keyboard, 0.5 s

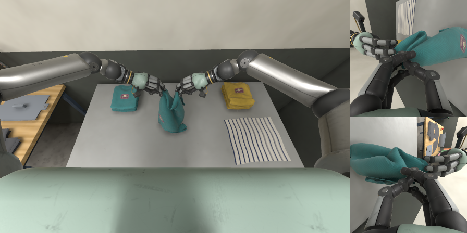R 26 495 430, -82 57 0, -57 -82 0, 0, tips 0 2 141, 23 -7 141, 0 16 149, -23 -7 141. L -71 491 429, 83 56 1, -56 83 -1, 0, tips 0 -2 140, 23 6 141, 0 -16 149, -23 4 141. Base. Head 0 60. Camera 1649, 0 87 49, 100 0 0

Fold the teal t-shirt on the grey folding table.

R> a16 f22 s1 l1 L> a20 f26
